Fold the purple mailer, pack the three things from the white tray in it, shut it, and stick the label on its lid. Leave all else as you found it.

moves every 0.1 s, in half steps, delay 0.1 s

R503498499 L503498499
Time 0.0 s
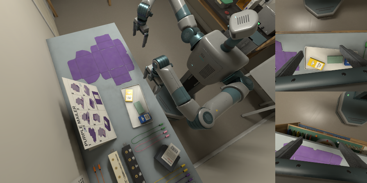C567 R525712448500600500555500417128e566635522 L544706344500600500555500417128e594654277

B500498500
B501491500
B502482499
B503473499
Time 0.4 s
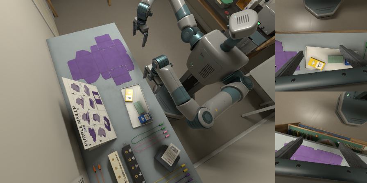C567 R522711450500600500555500417128e564635525 L542706346500600500555500417128e591654280

B505466498
B506458498
R502498501 B506452498
B506447498
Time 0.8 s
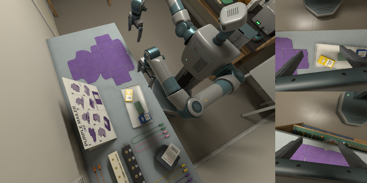C567 R510712465500600500555500416128e553635539 L529706361500600500555500416128e579654294

B507443497
B507439497
B507437497
B507437497
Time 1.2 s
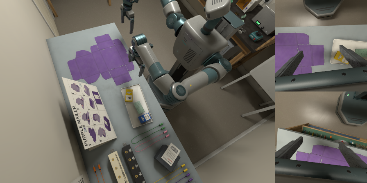C567 R494712487500600500554500416128e537635560 L512706383500600500554500416128e561654315

B508438497
B508440497
B507443497
B506447498
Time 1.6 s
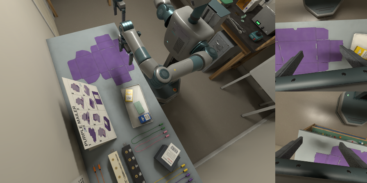C567 R477712509501600500553499415128e521635582 L494706405500600500553500415128e543654336

B506452498
B505458498
B504466498
B503474499
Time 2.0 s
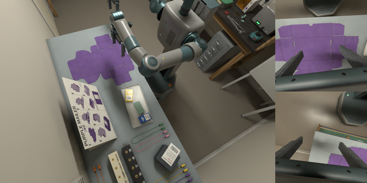C567 R466712525501600500553499415128e510635597 L482706420500600500553500415128e531654351

B502483499
B501491499
hold
L504498499
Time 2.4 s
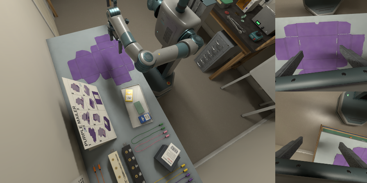C567 R463712529501600500552499415128e507635601 L479706424500600500552500415128e527654355

hold
hold
hold
hold
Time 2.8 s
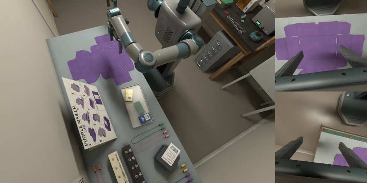C567 R463712529500600500552500415128e507635601 L479706424500600500552500415128e527654356

R503498499500502500500
R503498497498506499500
R501500496496512499500e495514503
R502502494494518498500e494522504 L503498499
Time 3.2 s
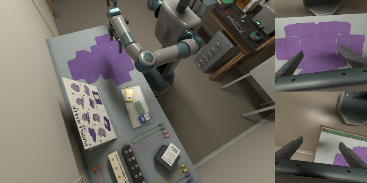C567 R463712529501600499550498413128e507636601 L479706424500600500552500415128e527654356

R502506494493524496500e492528506
R501506492493528496500e490532505
R500506487492532493500e487536506
R499508485492536493500e487540506
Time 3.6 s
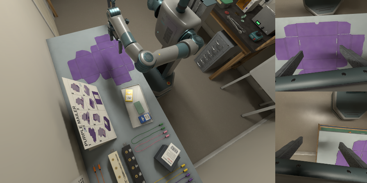C567 R463713527503600494534493406128e506640603 L479706424500600500552500415128e527654355

R497508482491540491500e485544506
R498510480489544488500e482548503
R497510476488548485500e482554504
R497510472489552484500e478556501
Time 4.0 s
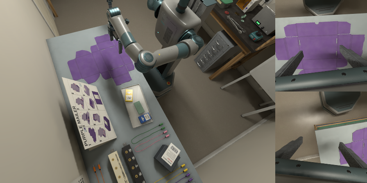C567 R462715524508599486507485401128e504648604 L479706424500600500552500415128e527654355

R496510467489554482500e475558498
R497510465490556480500e473558493
R496510461491556476500e471560492
R496508454492558474500e465564486
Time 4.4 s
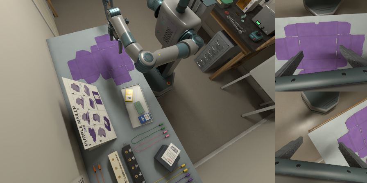C567 R460717518514596476471480406128e500658604 L479706424500600500552500415128e527654355

R496508450493558470500e458566480
R494506443496558469500
R492506436496558467500
R491506421495556465500e446564461
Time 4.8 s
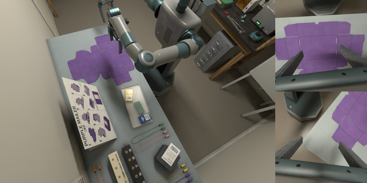C567 R459719508521592466436487424128e493669600 L479706424500600500552500415128e527654355

R485508400494554462500e436566447
R481510375491548463500e427566434
R477512355488538466500e418562416
R477512342486530472500e419554408
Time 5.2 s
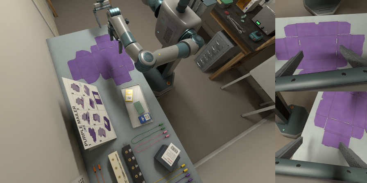C567 R455721487530584454415501448128e480681589 L479706424500600500552500415128e527654355

R479508335487524475500e420540399
R486504333491520478500e422528392
R492500335494518481500e428520387
R498496337495518484500e433506385
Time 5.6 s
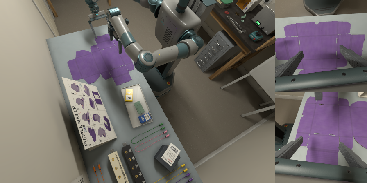C567 R451723458535576445410513459128e465687569 L479706424500600500552500415128e527653356

R503494341497516484500e439494385
R509490347500516487500e447486387
R514488357503514491500e453476387
R518488371508510496500e460466387
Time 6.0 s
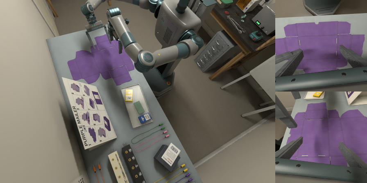C567 R451722430537572442408522468128e455685548 L479706424500600500552500415128e527653356

R520488395512502502500e467456396
R522486427516496508500e475450405
R520484460521490513500e482444422 Le497502503
R515484488524488516500e487442437
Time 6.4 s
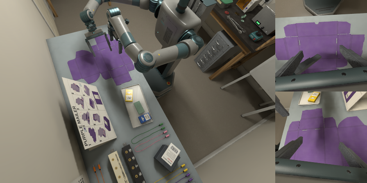C567 R455720415536579450408523469128e450676531 L479706424500600500552500415128e527653356

R508484507527486520500e492442447 Le500504500
R505482516527484520500e496442454
R502482520525486519500
R500480519521488518500
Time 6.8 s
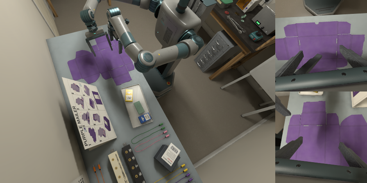C567 R455717417530589467409518464128e448665523 L479706424500600500552500415128e527653356

R497480520520490515500
R498482518516492514500
R497484514513494511500e502470475
R499488510512496508500e503472480
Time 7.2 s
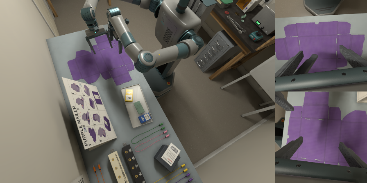C567 R454714420524594478409514461128e449659519 L479706424500600500552500415128e527653356

R499490508509496505500
hold
hold
hold
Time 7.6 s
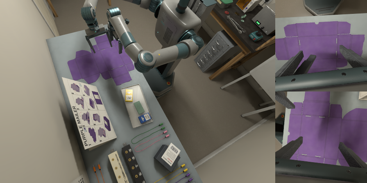C567 R454713421522596482410514460128e449656518 L479706424500600500552500415128e527653356

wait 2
R503498499
hold
R504496499
hold
R505496497
hold
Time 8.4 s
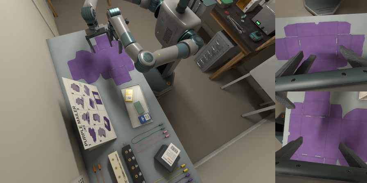C567 R454713421522596482410514460128e449656518 L479706424500600500552500415128e527653356

hold
hold
L518502504499474502460
L534508507501448504460
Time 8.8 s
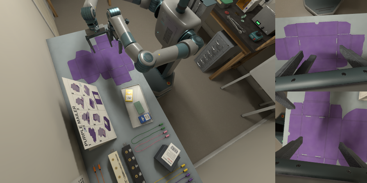C567 R454713421522596482410514460128e449656517 L480706424500600500556500417113e527653356

L544510508501432504460
L544512506501428504463
L542512506501428504500
L542512508501426504500
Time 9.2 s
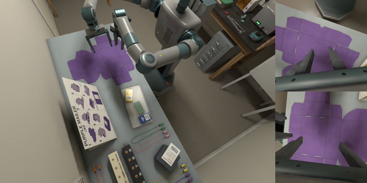C567 R454713421522596482410514460128e449656517 L487709426497600499586502448050e529652352

L542510508503426503500
L542510508503426503500
L542510506503428505500
L542510508501428504500
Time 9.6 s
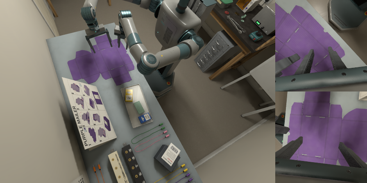C567 R454713421523596482410514460128e449656517 L494711427494600499600505492050e531650350

L542510508501426504500
L544512508501426503500
L544512508501426503500
L544512508501432503500
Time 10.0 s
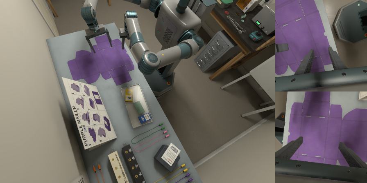C567 R454713421523596482410514460128e449656517 L501713428493600496593508537050e532648351

L530506506501452503500
L516502503
hold
hold
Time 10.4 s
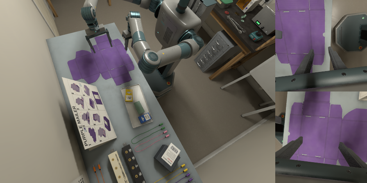C567 R454713421522596482410514460128e449656517 L505714429493600495583509556050e532647351

hold
hold
R504498501 L504498499
L506496500
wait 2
